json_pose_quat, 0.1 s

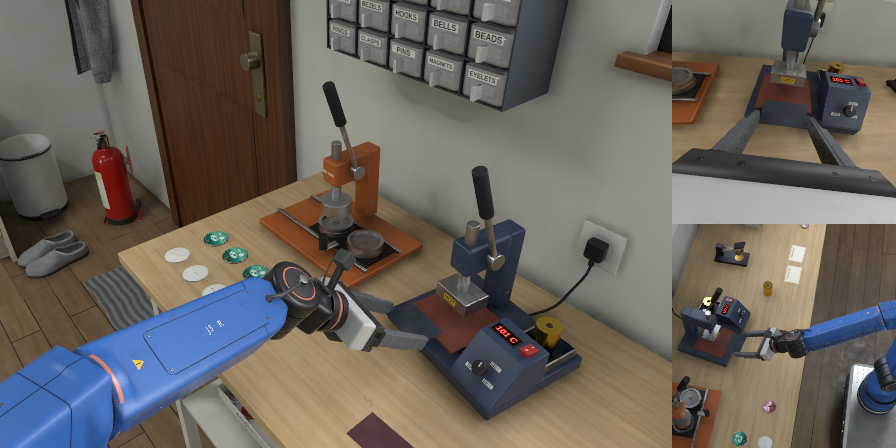R 963 63 83, 81 -14 -57, -17 -99 0, 89. Camera 412 -406 779, 54 63 -56, 76 -65 0
{"arm": {"position": [0.963, 0.063, 0.083], "rotation": [0.040, 0.883, -0.076, 0.461], "gripper": 0.089}}

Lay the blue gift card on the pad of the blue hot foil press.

{"arm": {"position": [0.963, 0.064, 0.083], "rotation": [0.040, 0.882, -0.076, 0.463], "gripper": 0.086}}
